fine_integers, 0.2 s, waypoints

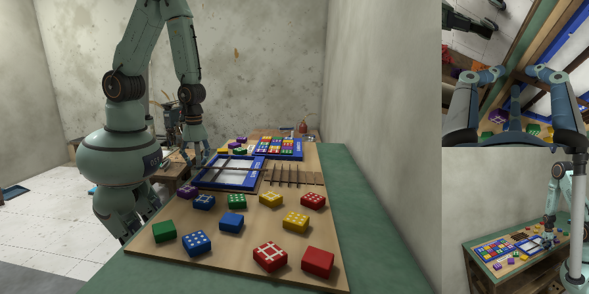R 271 -49 46, 0 0 -100, 100 -3 0, 40, tips 0 -28 147, 24 14 147, -25 14 147. Base. Camera 597 -852 366, -27 92 -29, 96 26 -5
27068,-4910,4636,-22496,-21926,96,4033,0,-2828,14655,2404,1413,14653,-2451,1423,14662,0,0,0

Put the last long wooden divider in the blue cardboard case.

27163,-4882,5836,-22968,-21430,96,4028,0,-2769,14654,2485,1405,14684,-2436,1391,14684,-7,10,0
